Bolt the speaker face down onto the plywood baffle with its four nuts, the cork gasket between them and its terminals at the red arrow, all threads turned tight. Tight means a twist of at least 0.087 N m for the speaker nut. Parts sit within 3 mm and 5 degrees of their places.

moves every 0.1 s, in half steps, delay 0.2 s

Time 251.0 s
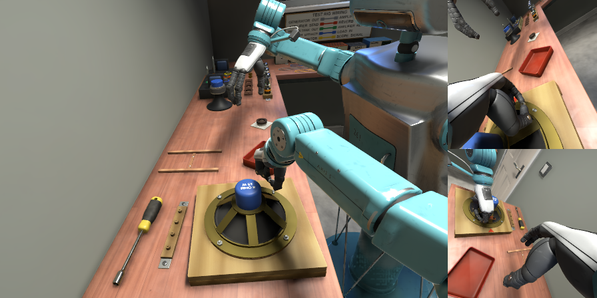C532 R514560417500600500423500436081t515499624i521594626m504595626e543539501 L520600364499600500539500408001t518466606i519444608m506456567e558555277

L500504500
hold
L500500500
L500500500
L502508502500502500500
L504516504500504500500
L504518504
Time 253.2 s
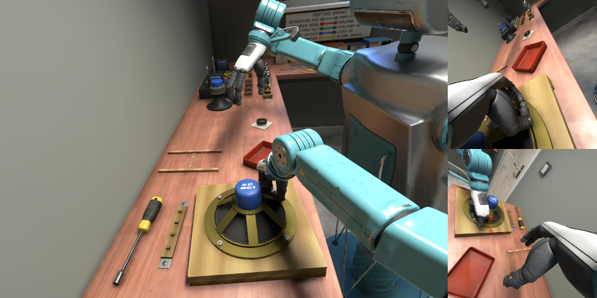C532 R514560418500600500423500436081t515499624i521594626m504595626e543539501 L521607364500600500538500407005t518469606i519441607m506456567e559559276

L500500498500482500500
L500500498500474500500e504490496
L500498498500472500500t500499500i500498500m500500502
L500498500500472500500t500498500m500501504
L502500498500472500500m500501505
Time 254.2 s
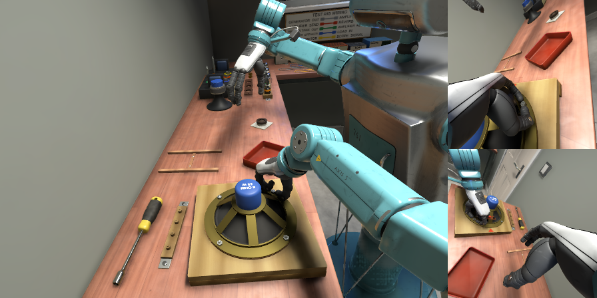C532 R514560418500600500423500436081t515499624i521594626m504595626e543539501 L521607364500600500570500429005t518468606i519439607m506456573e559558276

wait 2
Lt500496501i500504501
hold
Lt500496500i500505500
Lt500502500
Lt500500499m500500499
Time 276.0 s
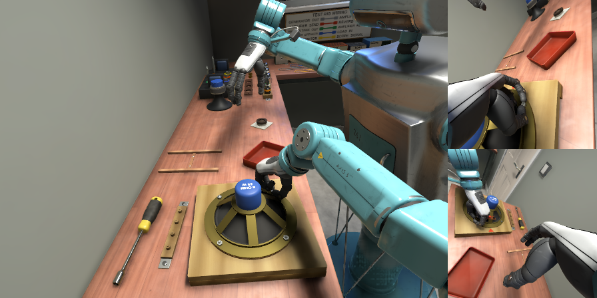C532 R514560418500600500423500436081t515499624i521594626m504595626e543539501 L522606364500600500572500430000t512462606i524445608m506456575e559558276

Li502496500
Lt501504500i499495500
Lt506504501i494496500
Lt509503501i491497500
Lt508501500
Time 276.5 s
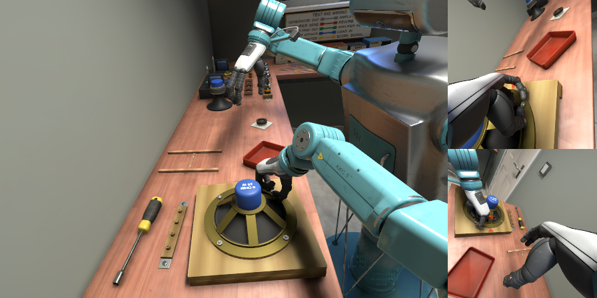C532 R514560418500600500423500436081t515499624i521594626m504595626e543539501 L522607364500600500572500431002t510465605i526441608m506456575e559558276

Lt504499499i496502499
Lt501497499i500506499
Lt500495499i501507499
Lt499496499i501506499
hold
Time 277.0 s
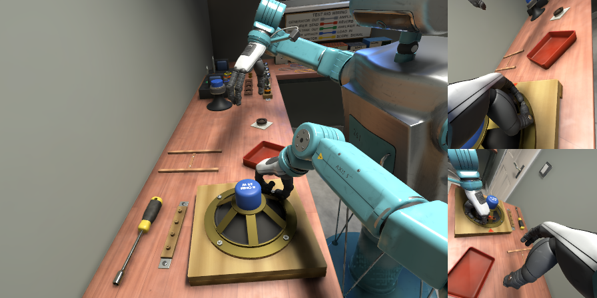C532 R514560418500600500423500436081t515499624i521594626m504595626e543539501 L521607364500600500572500431001t519465605i519442607m506456575e559558276

Lt498496499
Lt497496499i502505498
Lt497496499i503505498
Lt496495499i503506498
Li502506498
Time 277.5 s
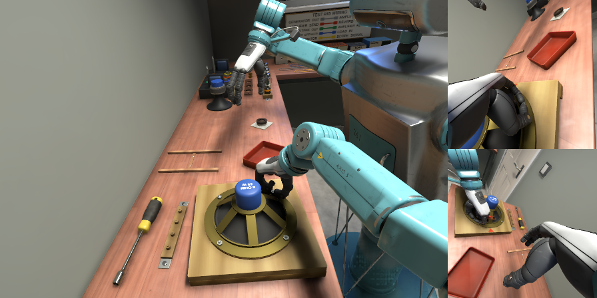C532 R514560418500600500423500436081t515499624i521594626m504595626e543539501 L521606364500600500572500431000t516464606i520443608m506456575e559558276

Lt498495499i502506498
hold
Lt497500500i502501499
Lt496502500i503498500
Lt496503500i503496500
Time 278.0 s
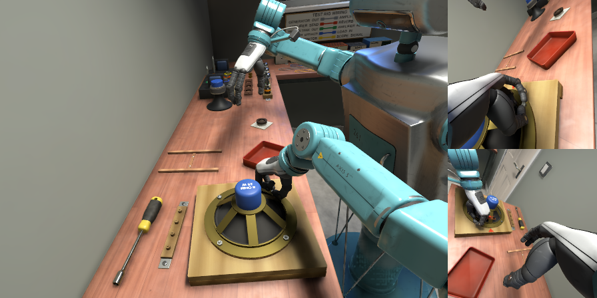C532 R514560418500600500423500436081t515499624i521594626m504595626e543539501 L521606364500600500572500430000t512462606i526446608m506456575e559558276

Lt499503500i500495500
Lt504504500i495495500
Lt508504500i492496500
Lt509503500i492498500
L500500500t505500499i495501499
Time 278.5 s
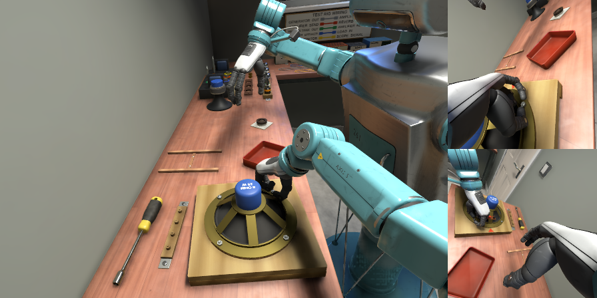C532 R514560418500600500423500436081t515499624i521594626m504595626e543539501 L521607364500600500572500431003t512466606i525440608m506456575e559558276

Lt502498499i498505499
Lt500495499i500507499
Lt499495500i501507499
hold
hold
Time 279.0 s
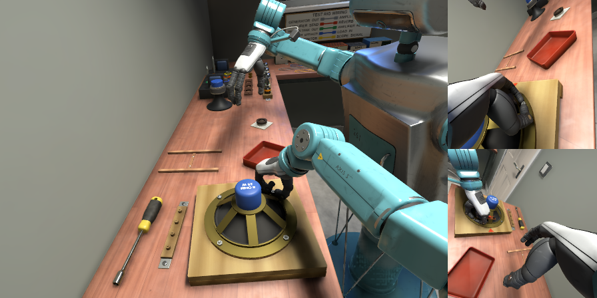C532 R514560418500600500423500436081t515499624i521594626m504595626e543539501 L521607364500600500572500431000t518465605i518442608m506456575e559558276

Lt498496499i502505498
Lt497496499i503505498
Lt496496499i503505498
Lt497495498i503506497
Lt498495499
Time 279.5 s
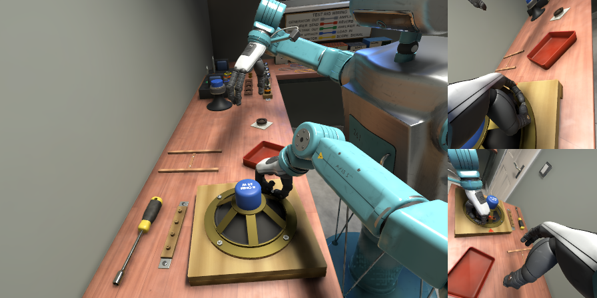C532 R514560418500600500423500436081t515499624i521594626m504595626e543539501 L521606364500600500572500431000t515464606i521443608m506456575e559558276

Li501506498
Lt497499500i501502499
Lt496502500i502499500
Lt496503500i503497500
Lt498503500i502496500
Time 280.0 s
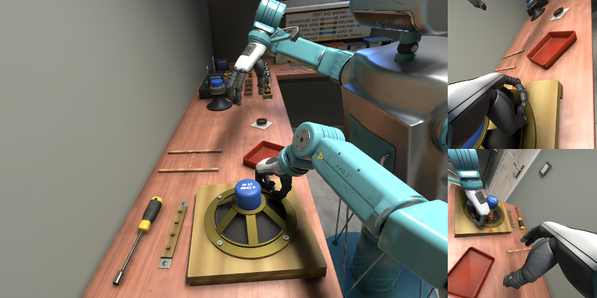C532 R514560418500600500423500436081t515499624i521594626m504595626e543539501 L521607364500600500572500431000t511462606i525445608m506456575e559558276

Lt502504500i498496500
Lt506504500i493496500
Lt509504500i491497500
Lt507501500i493499500
Lt503499500i497503499
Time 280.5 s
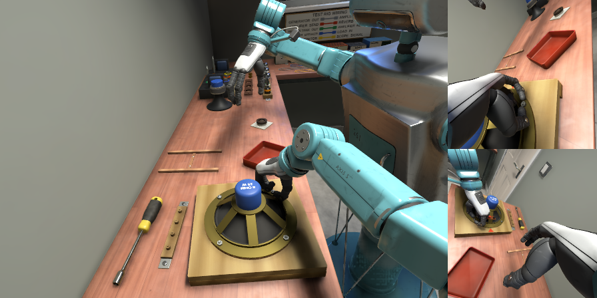C532 R514560417500600500423500436081t515499624i521594626m504595626e543539501 L521607363500600500572500431003t514466605i523439608m506456575e559558276

Lt501496500i500506499
Lt500494499i501507499
Lt499495499i501506499
hold
Lt498497499i502505498
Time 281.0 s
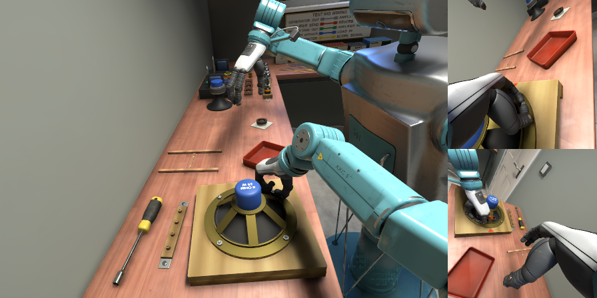C532 R514560418500600500423500436081t515499624i521594626m504595626e543539501 L521607364500600500572500431000t518464606i518442608m506456575e559558276

Lt497496498
Lt497496498i503505497
Lt497495498i503506497
Lt497495499i502506498
Li501506498
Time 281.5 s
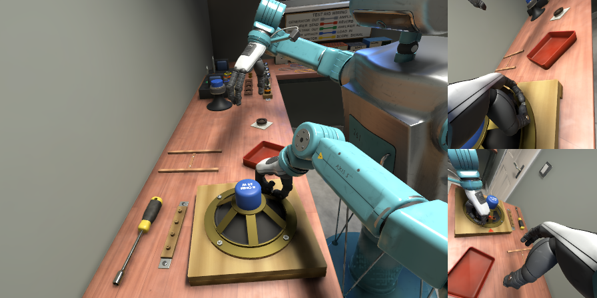C532 R514560418500600500423500436081t515499624i521594626m504595626e543539501 L521607364500600500572500431000t515463605i522443608m506456575e559558276

hold
Lt497501500i502500499
Lt495503500i503498500
Lt496503500i503497500
Lt500504500i499496500
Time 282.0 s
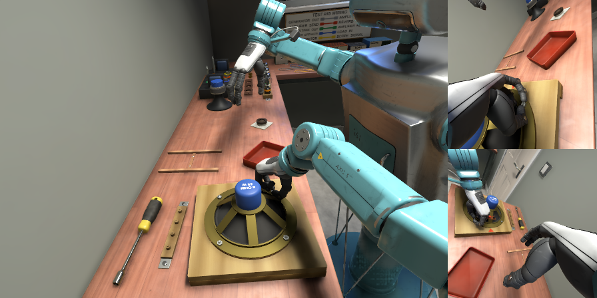C532 R514560418500600500423500436081t515499624i521594626m504595626e543539501 L521607364500600500572500431000t510462606i526445608m506456575e559558276

Lt505504500i495495500
Lt508504500i491496500
Lt509502500i493498500
Lt505500500i496502499
Lt502497500i499505499
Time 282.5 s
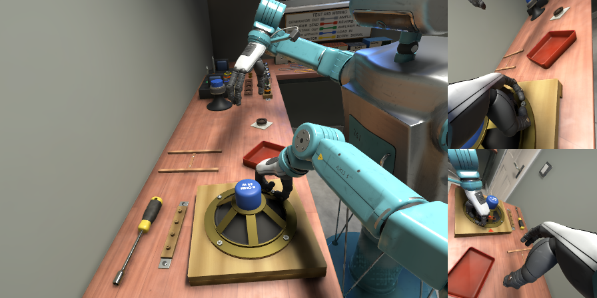C532 R514560418500600500423500436081t515499624i521594626m504595626e543539501 L521607363500600500572500431005t516467605i521438608m506456575e559558276

Lt500495499i501507499
Lt499495499i501506499
hold
Lt498497499
Lt497496499i502505498
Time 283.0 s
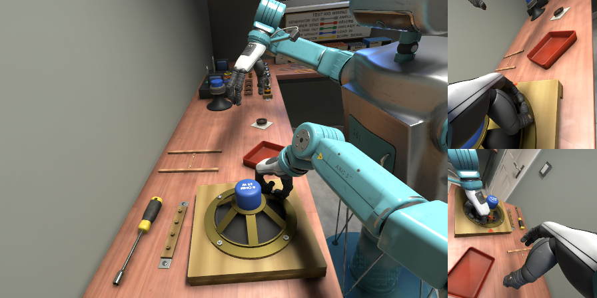C532 R514560418500600500423500436081t515499624i521594626m504595626e543539501 L521607364500600500572500431000t519464606i519442608m506456575e559558276

Lt497496499i503505498
Lt497496499i503506498
Lt497495499i502506498
Li501506498
Lt498495499
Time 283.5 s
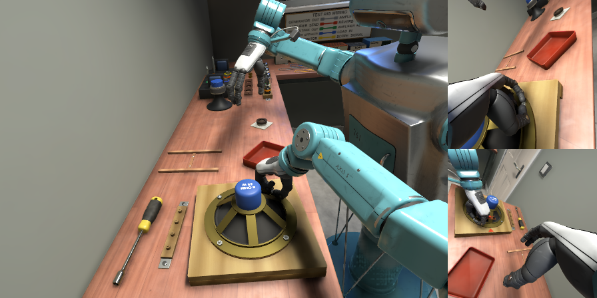C532 R514560418500600500423500436081t515499624i521594626m504595626e543539501 L521607364500600500572500431000t514463606i523444608m506456575e559558276

Lt497500500i502501499
Lt496502500i504499499
Lt496503499i504497499
Lt499503500i501496500
Lt503504500i496495500
